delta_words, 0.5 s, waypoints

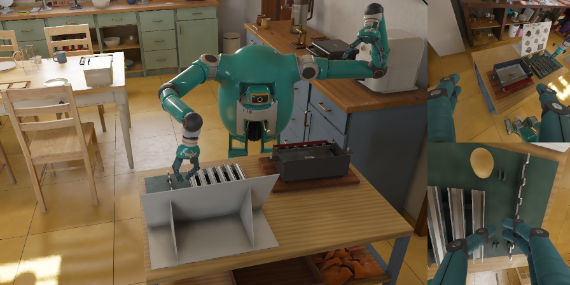R -136 861 1208, -19 98 -6, -92 -20 -34, 9, tips 0 -14 145, 12 13 146, -12 13 147. L 599 510 1509, -31 65 -70, -95 -12 30, 126, tips 0 75 145, 12 -74 147, -12 -74 147. Base. Camera 940, -1 51 86, 100 3 0

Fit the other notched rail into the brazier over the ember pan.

R left 51 down 12 near 17 tipnear 1 cw 8 close 1t500500500i500500500m500500500 L right 0 B500500500
